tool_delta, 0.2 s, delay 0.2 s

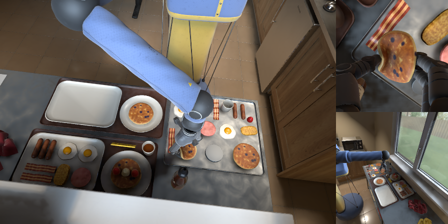R 134 893 347, 1 100 1, 82 -1 57, 49, tips 0 -35 176, 15 36 177, -15 36 177. Base. Camera 938, 6 86 51, 100 -7 0

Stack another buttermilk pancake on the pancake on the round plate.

R500501460500500500475t500507499i500493500m500494500 B500500500
